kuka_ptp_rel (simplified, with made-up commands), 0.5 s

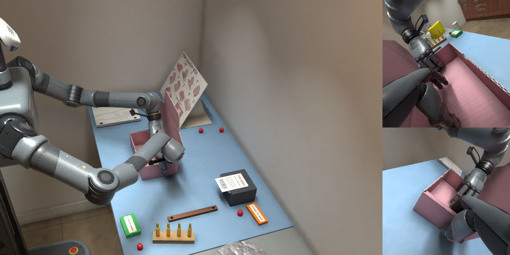R joints 53 45 -61 85 97 -58 -52, 582 -78 893, 0 -1 -100, 1 100 -1, 4, tips 16 40 122, 25 60 124, 6 60 124, -14 61 120. L joints 36 27 -31 84 70 -76 -52, 588 75 891, 0 0 -100, -7 100 0, 80, tips 17 1 124, 28 -95 125, 6 -95 124, -17 -95 121. Torso joints 728. Base. Camera 274 -1266 2059, 27 75 -60, 95 -31 4

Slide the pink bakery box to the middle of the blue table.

R: PTP_REL {A1 -0.18, A2 0.23, A3 0.10, A4 0.39, A5 -0.07, A6 0.28, A7 -0.08}
R: GRIP(0.0)
L: PTP_REL {A1 -0.16, A2 0.10, A3 0.03, A4 0.36, A5 -0.05, A6 -0.02, A7 0.13}
L: GRIP(79.6)
SET_base({forward 47.2, left 0.0, turn_left -0.07})
